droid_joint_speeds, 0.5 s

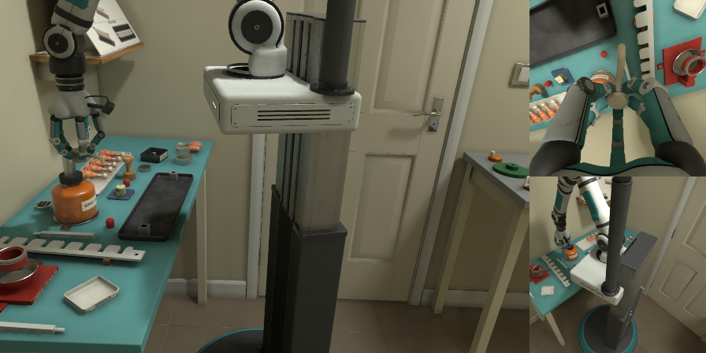R joints 8 28 126 1 26 -14, 469 -57 226, 0 1 -100, 100 8 0, 28, tips 0 -21 146, 21 -6 146, 13 18 146, -13 19 146, -21 -7 146. Torso joints 911. Base. Camera 272 965 591, -23 -89 -40, -97 23 5

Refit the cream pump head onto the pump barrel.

[0.33, 0.09, -0.36, -0.02, 0.26, -0.95, 0.91, 0.000, 0.000, 0.000, 0.000, 0.000, 0.000, 0.000, 0.000, 0.000, 0.000, 0.000, 0.000, 0.000, 0.000, 0.000, 0.000, 0.000, 0.000, 0.000]
